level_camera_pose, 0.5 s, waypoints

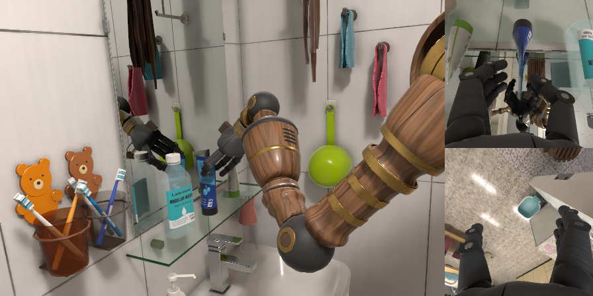R 1033 103 1049, 0 100 0, -96 0 -28, 126, tips 0 -75 145, 23 74 147, 0 74 147, -23 74 147. L -45 260 945, -58 71 40, -57 0 -82, 40, tips 0 30 145, 23 -28 147, 0 -28 146, -23 -28 147. Camera 390, -1 21 98, 100 7 0
R758526512500600500404500472126t500500500i500500500m500500500r500500500 L489565486442571540443500418040t500500500i500500500m500500500r500500500

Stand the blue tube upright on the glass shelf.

L509556473436563544443500418040
